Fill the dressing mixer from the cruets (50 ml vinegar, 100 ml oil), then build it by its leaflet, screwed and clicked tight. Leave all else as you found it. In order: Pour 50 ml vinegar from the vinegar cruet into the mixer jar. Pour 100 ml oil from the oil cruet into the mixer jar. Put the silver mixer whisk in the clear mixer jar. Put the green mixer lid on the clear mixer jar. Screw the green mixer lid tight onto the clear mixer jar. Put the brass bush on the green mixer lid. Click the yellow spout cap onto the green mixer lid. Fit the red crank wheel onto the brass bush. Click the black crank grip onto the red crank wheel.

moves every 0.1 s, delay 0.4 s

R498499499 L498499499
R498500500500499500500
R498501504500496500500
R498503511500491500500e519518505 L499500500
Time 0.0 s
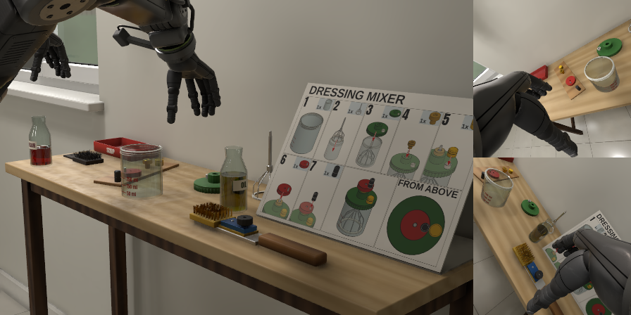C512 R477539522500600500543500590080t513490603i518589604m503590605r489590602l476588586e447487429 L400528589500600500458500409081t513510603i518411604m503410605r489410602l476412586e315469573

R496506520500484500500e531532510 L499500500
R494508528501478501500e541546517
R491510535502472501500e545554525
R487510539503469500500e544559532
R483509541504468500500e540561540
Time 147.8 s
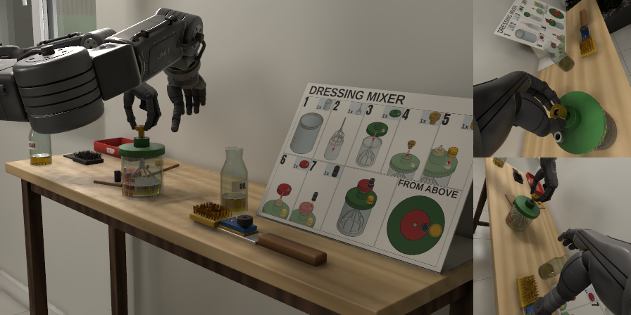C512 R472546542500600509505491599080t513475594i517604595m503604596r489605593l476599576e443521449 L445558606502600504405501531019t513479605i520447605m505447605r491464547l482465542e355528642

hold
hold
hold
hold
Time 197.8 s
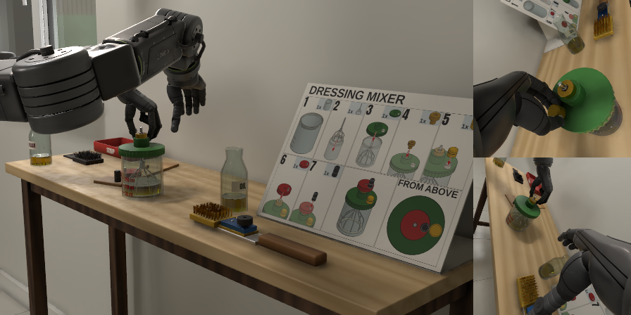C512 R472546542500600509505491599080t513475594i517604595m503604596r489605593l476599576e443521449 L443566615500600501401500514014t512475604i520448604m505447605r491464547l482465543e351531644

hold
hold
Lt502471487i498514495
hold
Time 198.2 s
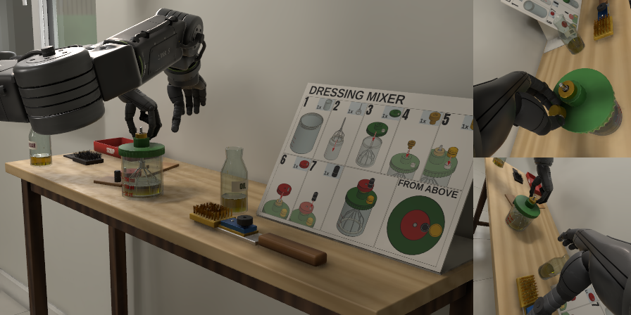C512 R472546542500600509505491599080t513475594i517604595m503604596r489605593l476599576e443521449 L443565615499600501401499514014t513475604i520448605m505447605r491464547l482465543e351531645

hold
hold
hold
hold
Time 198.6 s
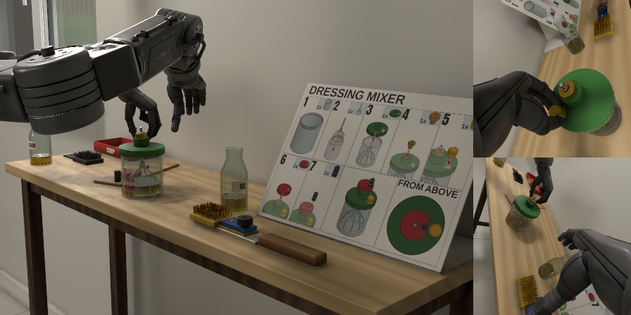C512 R472546542500600509505491599080t513475594i517604595m503604596r489605593l476599576e443521449 L443565615499600501401499514014t513475604i520448605m505447605r491464547l482465543e351531645

hold
hold
hold
hold
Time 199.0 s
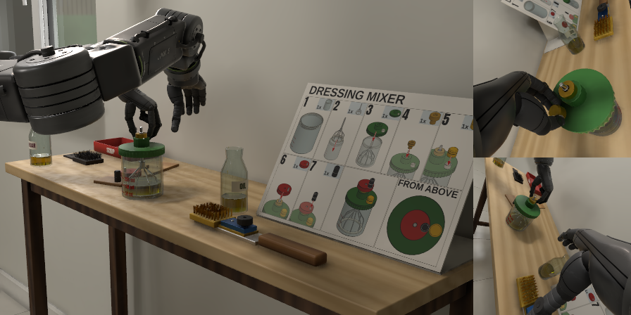C512 R472546542500600509505491599080t513475594i517604595m503604596r489605593l476599576e443521449 L443565615499600501401499514014t513475604i520448605m505447605r491464547l482465543e351531645

hold
hold
hold
hold
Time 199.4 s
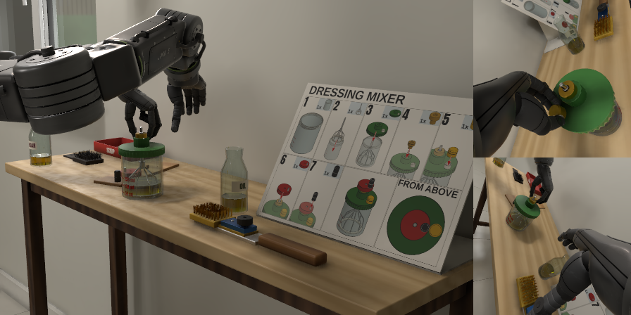C512 R472546542500600509505491599080t513475594i517604595m503604596r489605593l476599576e443521449 L443565615499600501401499514014t513475604i520448605m505447605r491464547l482465543e351531645

hold
hold
hold
hold
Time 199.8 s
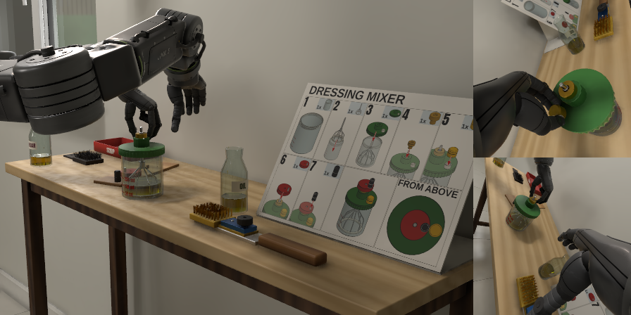C512 R472546542500600509505491599080t513475594i517604595m503604596r489605593l476599576e443521449 L443565615499600501401499514014t513475604i520448605m505447605r491464547l482465543e351531645

hold
hold
Lt501472488
hold
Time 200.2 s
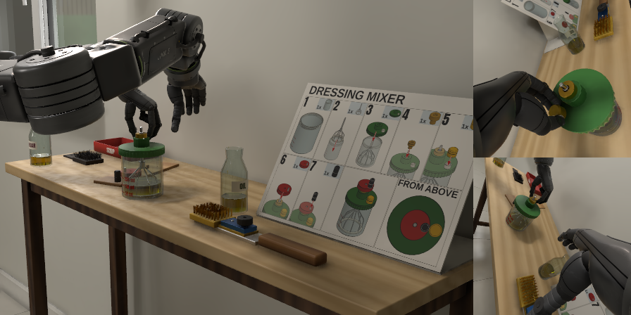C512 R472546542500600509505491599080t513475594i517604595m503604596r489605593l476599576e443521449 L443565615499600501401499514014t513475604i520448605m505447605r491464547l482465543e351531645

hold
hold
hold
hold
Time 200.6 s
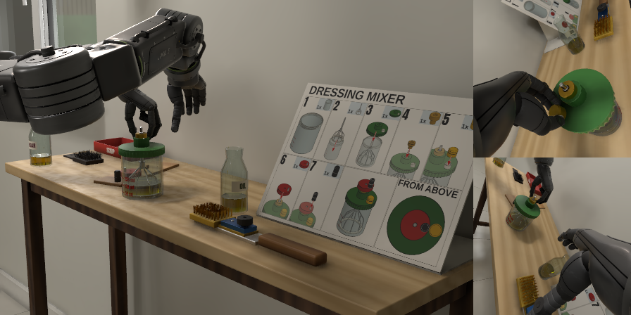C512 R472546542500600509505491599080t513475594i517604595m503604596r489605593l476599576e443521449 L443565615499600501401499514014t512475604i520448605m505447605r491464547l482465543e351531645

hold
hold
hold
hold
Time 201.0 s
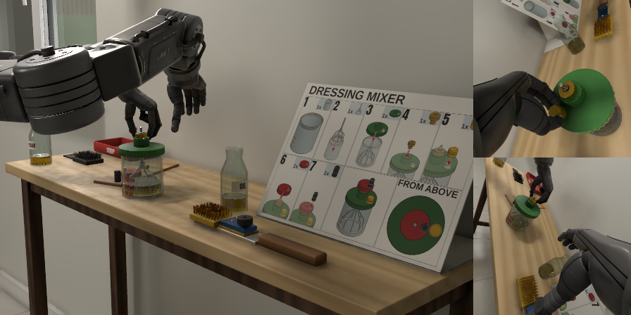C512 R472546542500600509505491599080t513475594i517604595m503604596r489605593l476599576e443521449 L443565615499600501401499514014t512475604i520448605m505447605r491464547l482465543e351531645

hold
hold
hold
hold
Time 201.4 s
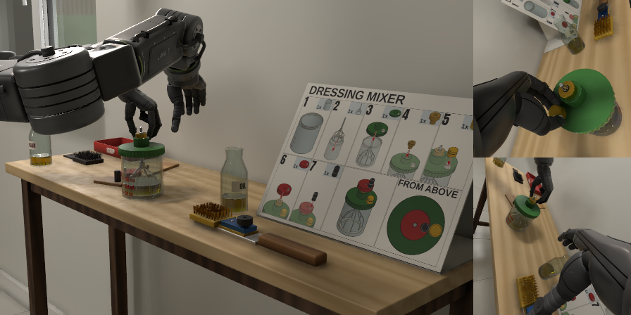C512 R472546542500600509505491599080t513475594i517604595m503604596r489605593l476599576e443521449 L443565615499600501401499514014t512475604i520448605m505447605r491464547l482465543e351531645

hold
hold
hold
hold
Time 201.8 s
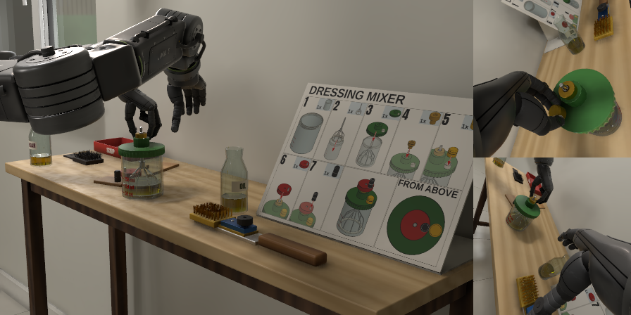C512 R472546542500600509505491599080t513475594i517604595m503604596r489605593l476599576e443521449 L443565615499600501401499514014t512475604i520448605m505447605r491464547l482465543e351531645

hold
hold
hold
hold
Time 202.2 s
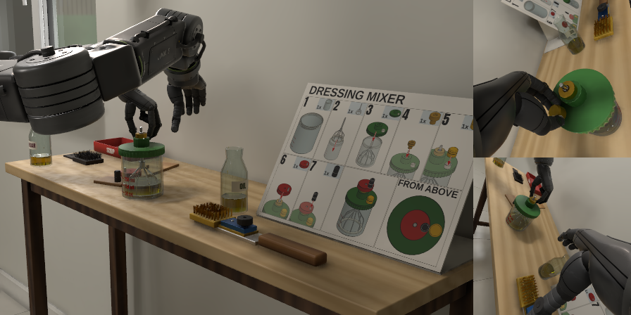C512 R472546542500600509505491599080t513475594i517604595m503604596r489605593l476599576e443521449 L443565615499600501401499514014t512475604i520448605m505447605r491464547l482465543e351531645

hold
hold
hold
hold
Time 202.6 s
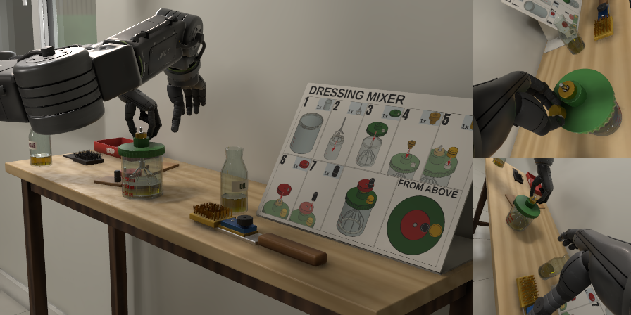C512 R472546542500600509505491599080t513475594i517604595m503604596r489605593l476599576e443521449 L443565615499600501401499514014t512475604i520448605m505447605r491464547l482465543e351531645

hold
hold
hold
hold
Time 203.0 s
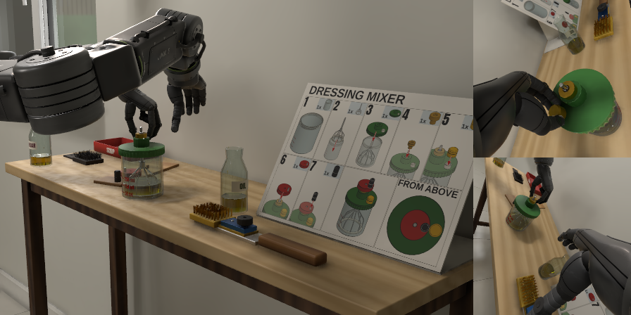C512 R472546542500600509505491599080t513475594i517604595m503604596r489605593l476599576e443521449 L443565615499600501401499514014t512475604i520448605m505447605r491464547l482465543e351531645

hold
hold
hold
hold
